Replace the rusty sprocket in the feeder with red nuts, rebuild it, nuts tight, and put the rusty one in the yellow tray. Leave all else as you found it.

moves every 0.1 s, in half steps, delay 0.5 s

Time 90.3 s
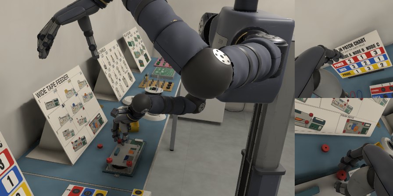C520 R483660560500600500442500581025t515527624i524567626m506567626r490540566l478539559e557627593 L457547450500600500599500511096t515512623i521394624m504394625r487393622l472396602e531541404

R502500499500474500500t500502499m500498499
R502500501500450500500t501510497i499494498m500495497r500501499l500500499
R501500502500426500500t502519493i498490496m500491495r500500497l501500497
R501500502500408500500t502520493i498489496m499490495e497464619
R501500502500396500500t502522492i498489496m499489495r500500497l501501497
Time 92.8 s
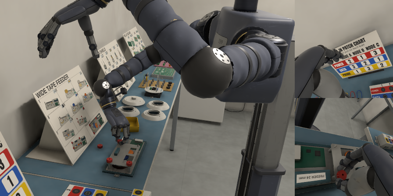C520 R483660561499600499585500447013t515533623i524560625m506561625r490543556l478542551e508586626 L457547451500600500599500511096t515512623i521394624m504394625r487393622l472396602e531541404

R499498498502450499500t501516495i499492497m500492497
hold
Rt501514496i499493498m500493497
Rt501510497i499495498m500494497
R500496500m500495498
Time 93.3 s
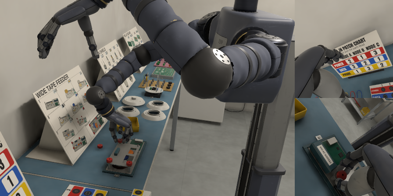C520 R483659560500600499591501542013t515532624i524560625m506561625r490543556l478542551e497583609 L457547450500600500599500511096t515512623i521394624m504394625r487393622l472396602e531541404

R502490499t501510497
R500484500500508500500t501511497m500494498
R498484501500530500500t501512496i498494498
R494486502500550500500t501513496
R490486503500564500500m499493497e511496532
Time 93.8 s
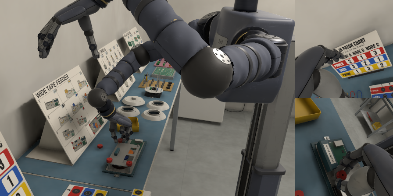C520 R483659560500600500588500548014t515532624i524560625m506561625r490543556l478542551e497583608 L457547451500600500599500511096t515512623i521394624m504394625r487393622l472396602e531541404

R483488505500574500500
R473494508500580500500t502514496i499493498m499492497
R469500509500584500500
R463504508500588500500t502517494i499491497m500491496
R467512507498590501500t501519494i498490497e532504545
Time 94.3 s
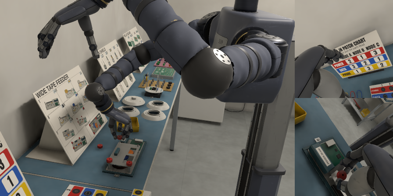C520 R481655560500600500599500516014t515532624i524560625m506561625r490543556l478542551e498582613 L458547450500600500599500511096t515512623i521394624m504394625r487393622l472396602e531541404

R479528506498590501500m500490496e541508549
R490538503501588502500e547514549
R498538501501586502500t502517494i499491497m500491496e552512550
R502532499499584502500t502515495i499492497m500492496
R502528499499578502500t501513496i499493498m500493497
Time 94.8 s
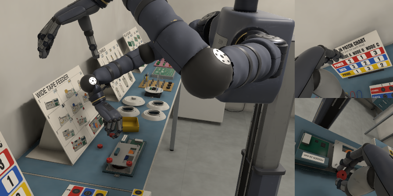C520 R473656562500600500579500439013t515533624i524560625m506561625r490543556l478542551e505584624 L458547450500600500599500511096t515512623i521394624m504394625r487393622l472396602e531541404

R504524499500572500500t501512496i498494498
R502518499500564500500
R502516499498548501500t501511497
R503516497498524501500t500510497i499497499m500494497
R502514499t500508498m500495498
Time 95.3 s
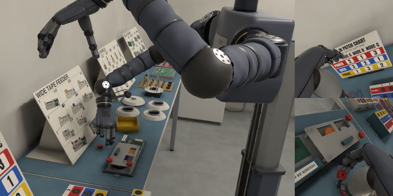C520 R471665563500600500510500400013t515532624i524560625m506561625r490543556l478542551e518586636 L458547451500600500599500511096t515512623i521394624m504394625r487393622l472396602e531541404

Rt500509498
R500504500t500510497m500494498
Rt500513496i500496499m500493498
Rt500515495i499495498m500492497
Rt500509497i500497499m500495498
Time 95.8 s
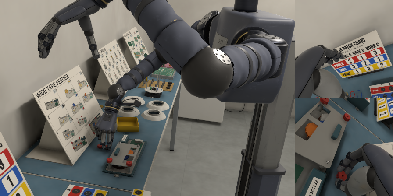C520 R472669563500600499474500403014t515532624i523559625m506561625r490543556l478542551e523587640 L458547451500600500599500511096t515512623i521394624m504394625r487393622l472396602e531541404

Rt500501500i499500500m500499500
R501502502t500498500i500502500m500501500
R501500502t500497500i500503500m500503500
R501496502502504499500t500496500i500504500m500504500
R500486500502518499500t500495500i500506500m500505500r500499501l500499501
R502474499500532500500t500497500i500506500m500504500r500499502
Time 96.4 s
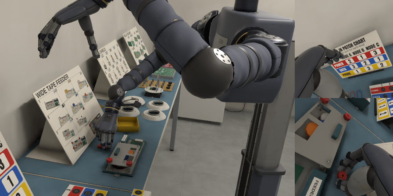C520 R471669562500600499474499403014t515531624i524559625m506561625r490543556l478542551e523587640 L458547451500600500599500511096t515512623i521394624m504394625r487393622l472396602e531541404

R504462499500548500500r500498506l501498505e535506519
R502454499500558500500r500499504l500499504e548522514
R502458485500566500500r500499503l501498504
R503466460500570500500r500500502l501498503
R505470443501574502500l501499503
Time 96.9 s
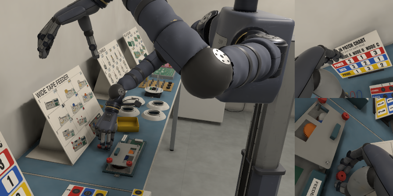C520 R471667563500600500465500406024t515526624i523564625m506566625r490542556l478541551e524586642 L457547451500600500599500511096t515512623i521394624m504394625r487393622l472396602e531541404

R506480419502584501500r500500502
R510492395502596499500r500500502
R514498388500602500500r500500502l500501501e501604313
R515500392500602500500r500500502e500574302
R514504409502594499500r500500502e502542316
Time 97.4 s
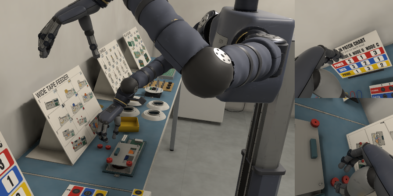C520 R473657557500600500419500441027t515525624i524567625m506568625r490541562l479538557e534599638 L458547451500600500599500511096t515512623i521394624m504394625r487393622l472396602e531541404

R512512432504584499500l500500501e506518345
R507516459502560501500e505504395
R503518482501532502500
R501518496500514500500
R500518500
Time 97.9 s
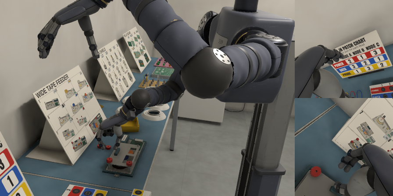C520 R475655531500600499404501528028t515525624i524568625m506568625r490541565l479539559e536622591 L458547450500600500599500511096t515512623i521394624m504394625r487393622l472396602e531541404

R500514500
hold
hold
hold
Rt500501500m500499500
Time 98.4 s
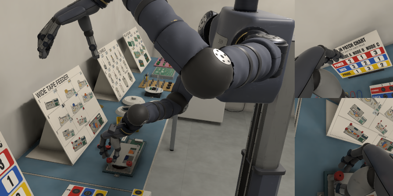C520 R476659524500600500422500563028t515525624i524568625m506568625r490541566l479539560e538622576 L458547451500600500599500511096t515512623i521394624m504394625r487393622l472396602e531541404

Rt500504500i500497500m500495500
R500500500500498500500
Rt500504500m500495500
Rt500504500i500497500m500496500
R500500500500496500500
R502500499500484500500t500503500i500497500m500501500
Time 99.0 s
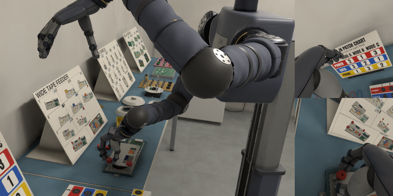C520 R477661524500600500422500563027t515526624i524567625m506567625r490541566l479539560e538622577 L458547451500600500599500511096t515512623i521394624m504394625r487393622l472396602e531541404

R502500499500468500500t499500500i500501501m500499500
R500500500500450500500t500508498i500498499m500495498r500500499l500500499
R501500502500436500500t501515495i499494498m500490496r500500497l501500497e486492575
R501500502500420500500t501517494i499493497
R498500501499406498500i499493498m500490496r500500497
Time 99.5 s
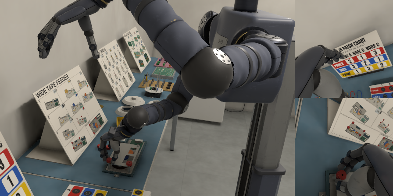C520 R476661523500600500420500560017t515531624i524563625m506562626r490541566l479539560e538623578 L458547450500600500599500511096t515512623i521394624m504394625r487393622l472396602e531541404

R498498501499402498500t500517494r500500497l501500497e462460600
R500498500498400501500t500518494i499492498
R500500500498400501500r500500497
R500498500498402499500r499500497l500500498
R500500500499404498500
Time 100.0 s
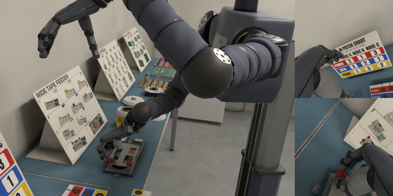C520 R477661524500600501400500504014t517533624i524562625m506561625r490541563l479539557e533619599 L458547451500600500599500511096t515512623i521394624m504394625r487393622l472396602e531541404

R499500498499408498500
R500500500499414498500t500516494i498493498r500501498l500501498
R500500500498418499500
R500500500499420498500e449458473
R500498500499416498500
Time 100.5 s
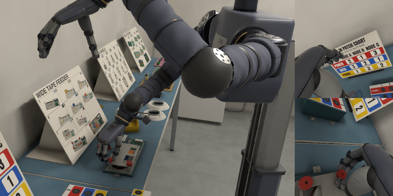C520 R477661524500600501438501422013t516534624i524562625m506561625r490540559l479539554e518603618 L458547451500600500599500511096t515512623i521394624m504394625r487393622l472396602e531541404

R500498500499412498500t499517494r500501499l500501499
R502500499500408500500
R501500498500402500500
R501500498500400500500i499492497r499502499l500501500
R502498499500400500500
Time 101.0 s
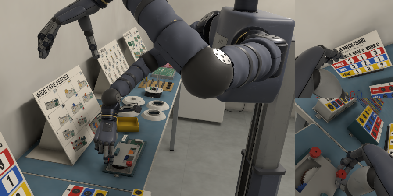C520 R476661524499600501513501401013t517533624i523562625m506561625r490541557l479540552e503590613 L458547450500600500599500511096t515512623i521394624m504394625r487393622l472396602e531541404

R502500499500400500500e476476401
R502500499500400500500
R502498499500400500500
R502498499502400501500
R502500499502400501500
